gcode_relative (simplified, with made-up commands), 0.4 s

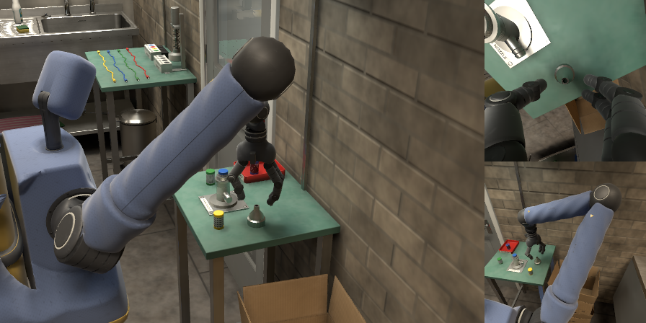R 580 -81 975, 2 -3 -100, 78 -63 3, 66, tips 0 -45 176, 15 43 178, -15 43 178. Camera -115 -1372 1789, 40 81 -43, 90 -45 1

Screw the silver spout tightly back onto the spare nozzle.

G91 G1 X0.2 Y-0.6 Z-7.8 A0.0 B0.0 C0.0 S66.1
